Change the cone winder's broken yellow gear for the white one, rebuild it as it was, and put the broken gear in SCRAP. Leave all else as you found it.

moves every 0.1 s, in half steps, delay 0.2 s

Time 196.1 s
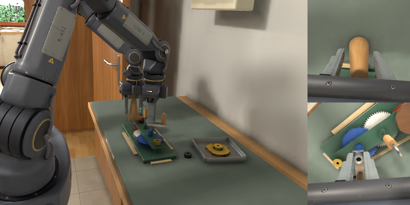C520 R502592453499600496517504598017e454491410 L483605508500600500594500535052e422497506

R498504500
hold
hold
hold
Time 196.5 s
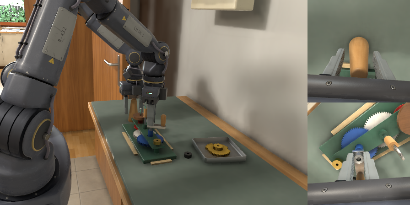C520 R502593453499600496517504598017e454491411 L483605509500600500594500535052e422497506

R499500502
R499504502
R498506500
R498508500
R498510500504500499500
R498510499508500498500
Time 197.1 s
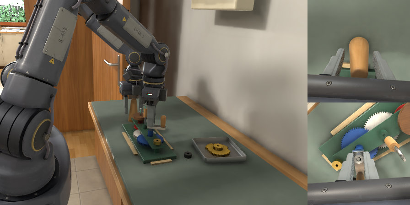C520 R502594453499600496517504598017e455491411 L483605509500600500594500535052e422497506

R498508499
R498506499504500499500
hold
hold
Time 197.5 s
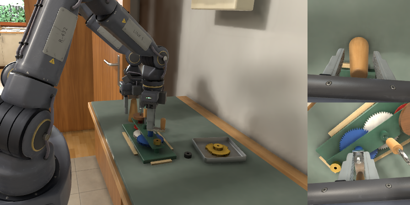C520 R502596453500600499517501598017e455491410 L483605509500600500594500535052e422497506

R500502498500500502517 L498498499500500500494
hold
hold
hold
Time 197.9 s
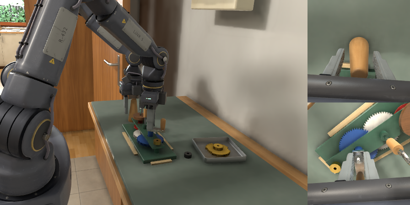C520 R502596453500600500517500599018e456491410 L483605509500600500594500535052e422497506

L500498498500500500494
R497498497
L500498498500500500494
hold
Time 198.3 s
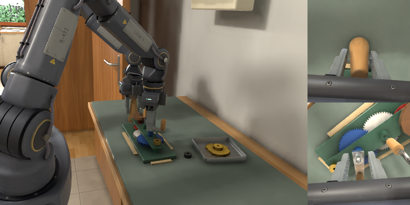C520 R502597453499600500517500599034e456491410 L483605509500600500594500535041e422497506

L500498498500500500494
hold
R500496498 L498496499502500500494
R500480498 L498488499
